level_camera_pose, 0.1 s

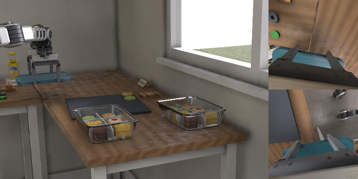R -405 375 1850, 0 100 -1, -94 0 -33, 93. L -477 375 2052, -1 100 1, 94 0 33, 93. Base. Camera 1268, -1 22 97, 100 3 0
R399594712500600499406500467093 L381594763499600501594500533093 B500500500

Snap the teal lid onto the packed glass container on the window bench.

R398594713500600500405500467093 L381594762500600500594500533093 B500500499
